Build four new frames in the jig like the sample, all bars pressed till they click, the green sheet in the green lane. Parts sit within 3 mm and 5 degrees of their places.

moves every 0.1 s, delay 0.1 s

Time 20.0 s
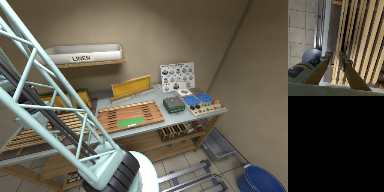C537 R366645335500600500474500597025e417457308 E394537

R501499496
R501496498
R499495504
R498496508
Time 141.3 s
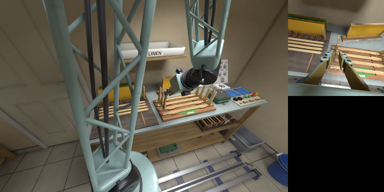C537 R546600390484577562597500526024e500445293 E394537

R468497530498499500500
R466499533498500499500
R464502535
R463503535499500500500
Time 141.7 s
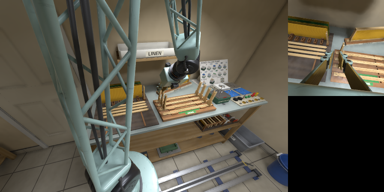C537 R535599401485579559597500526024e493444293 E394537

R464504536
R463505538499499501500
R464506537
R466506536500499501500
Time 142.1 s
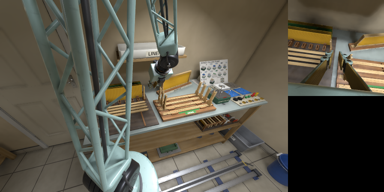C537 R518600418486582556597499526024e491445299 E394537

R471507531
R477507526500500501500
R484508518
R490507512
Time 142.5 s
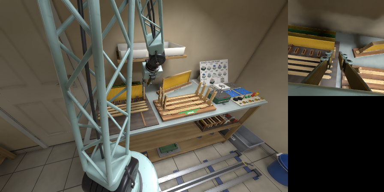C537 R507604430486583555597500525024e490446309 E394537

R496506507
hold
hold
hold
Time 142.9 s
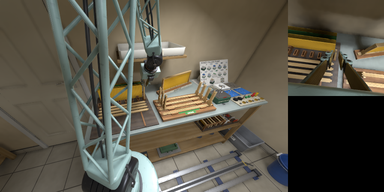C537 R505606432485582555597500525024e490447313 E394537

hold
hold
R499510506
R497520512
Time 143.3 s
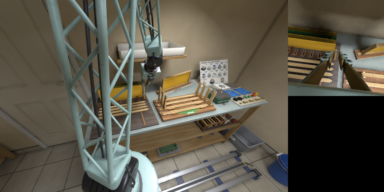C537 R505606432485582555597500526024e491447313 E394537

R496527517
R496525515
R498520512
R499514508
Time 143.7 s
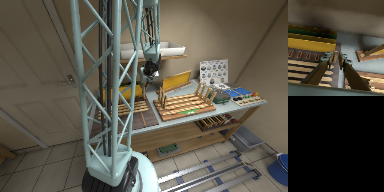C537 R503615438485582555597500526024e494451325 E394537

R499505503
hold
hold
R500499500500500500476
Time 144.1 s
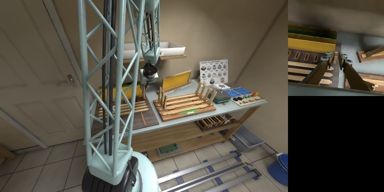C537 R503619440485582555597500526024e495452330 E394537

R500500500
hold
hold
R500499500
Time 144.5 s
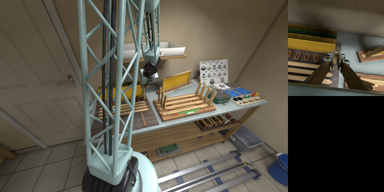C537 R503619440485582555597500526009e495452329 E394537

R500491500
R500484500
R500486499
hold
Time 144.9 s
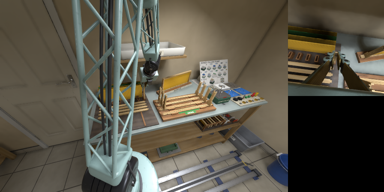C537 R503614440485582555597500526009e494451326 E394537

hold
hold
R500490500
R501480499
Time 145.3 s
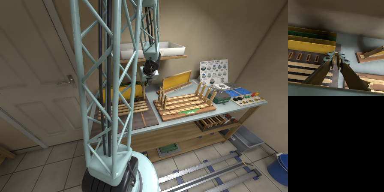C537 R503614440485582555597500526009e493451325 E394537

R505476492
R511480485
R519484473
R526489463
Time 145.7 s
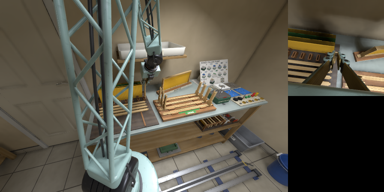C537 R506605436485582555597500526009e491448316 E394537

R530494458
R531498456
R532501454
R532502454
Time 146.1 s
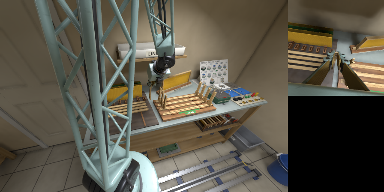C537 R518602418484581557597501526009e492445304 E394537

R532502454
R533503456
R533504457
R532505459
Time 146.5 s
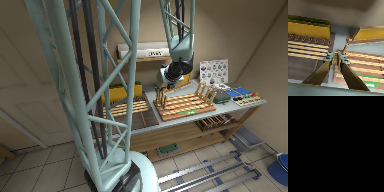C537 R532602400484581557597501526009e493444295 E394537

R531505466
R529506475
R525507486
R522508493
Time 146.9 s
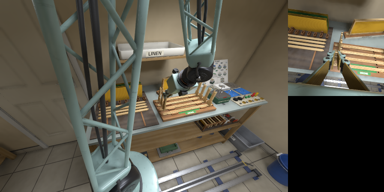C537 R544603387484581556597501526009e497444292 E394537

R515508498
R509509500
hold
hold
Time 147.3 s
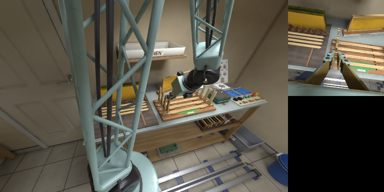C537 R550607386485582555597501526009e503446295 E394537

hold
hold
hold
R500506500
R500511499
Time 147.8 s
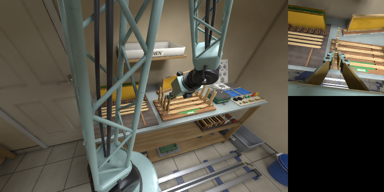C537 R550607386485582555597500526009e503445295 E394537

R500513500
R500510499
R500508500
R500507500
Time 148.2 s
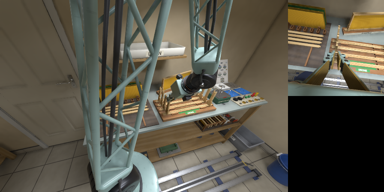C537 R550611386485582555597500526009e506446298 E394537

R500507501
R499507501
R499508501
R499510502
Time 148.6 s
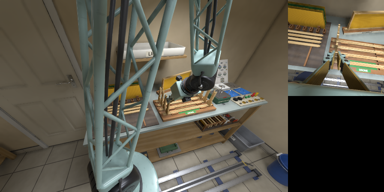C537 R550613386485582556597500526009e508447299 E394537

hold
hold
R499505500
R499501499499500500515
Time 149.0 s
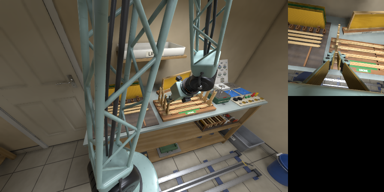C537 R550613386485582556597500526009e509447299 E394537

hold
hold
hold
hold
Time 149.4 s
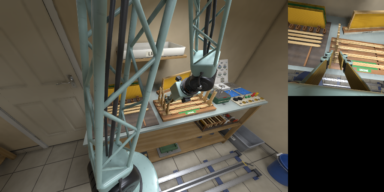C537 R549614386485582555597500526024e508447299 E394537

hold
R502490494
R503481487
R504474483
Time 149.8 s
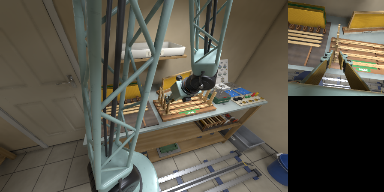C537 R550611384485582555597500526024e507447298 E394537

R503477485500499500485
R495482490499497499500
R485489496498495498500
R469496505497491497500
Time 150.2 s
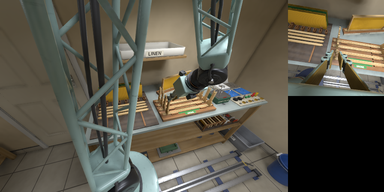C537 R549602379485582555596499528015e498444290 E394537

R458500510497488496500
R452503514497486495500
R452505513497486495500
R452506512498486496500
